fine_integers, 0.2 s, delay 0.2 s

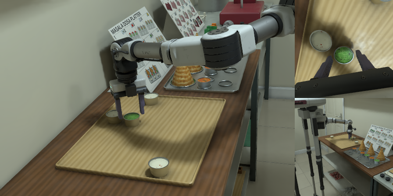R 753 166 51, 1 0 -100, -79 -61 -1, 66. Base. Camera 267 1252 631, 33 -85 -41, -94 -32 -10
75300,16591,5058,-28149,13869,-119,6621,0,0,0

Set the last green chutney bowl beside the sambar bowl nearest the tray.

75298,16638,3349,-28137,13867,-127,6020,-10,12,0
